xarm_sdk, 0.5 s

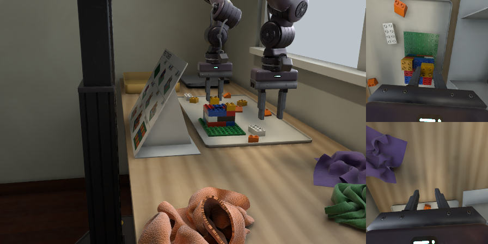R 355 -348 136, 0 0 -100, -100 3 0, 40. L 281 -35 114, 0 0 -100, -100 5 0, 30. Base. Camera -33 -1217 394, 16 94 -29, 99 -17 1
right.set_servo_cartesian([354.7, -348.5, 136.0, 179.8, -0.1, -91.7])
right.set_gripper_position(313)
left.set_servo_cartesian([280.8, -34.9, 114.1, -179.8, 0.0, -92.6])
left.set_gripper_position(235)
base.move(0.0, 0.0, 0.0)

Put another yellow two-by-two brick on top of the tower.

right.set_servo_cartesian([355.2, -348.2, 135.9, 179.7, -0.1, -91.7])
left.set_servo_cartesian([273.8, -36.1, 102.5, -180.0, 0.0, -91.9])
left.set_gripper_position(1)
base.move(-0.1, 0.0, 0.0)
